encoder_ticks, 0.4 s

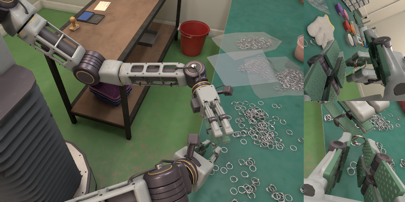R joints 67 15 -61 58 -84 48 -45, 783 77 131, 31 79 -53, 93 -37 0, 20. L joints 40 9 -2 63 -95 65 10, 805 137 147, 50 -86 -10, -6 -15 99, 40. Torso joints 235. Camera 743 -287 700, -21 64 -74, 95 32 0
2807,2213,1350,2706,1091,2598,1534,20,2506,2153,2027,2765,972,2786,2159,40,235

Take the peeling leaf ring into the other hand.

2806,2214,1350,2707,1091,2597,1534,14,2480,2215,2067,2813,1005,2845,2181,68,236
